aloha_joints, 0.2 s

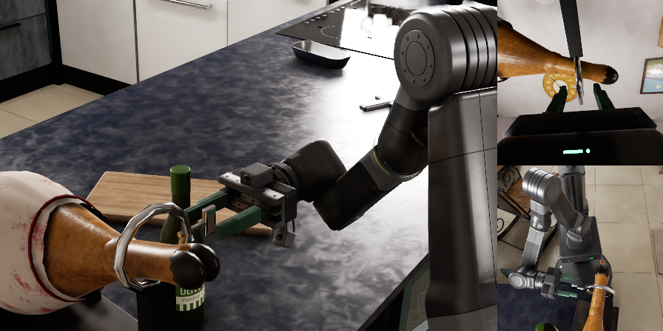R joints 39 30 108 -106 -104 43, 468 -36 305, 30 95 0, -95 30 5, 51. Torso joints 518. Camera 31 726 834, 40 -80 -45, -89 -45 2
[0.672, 0.521, 1.885, -1.854, -1.813, 0.755, 0.46, 0.518]

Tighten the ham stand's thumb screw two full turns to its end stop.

[0.683, 0.522, 1.881, -1.862, -1.821, 0.757, 0.47, 0.518]
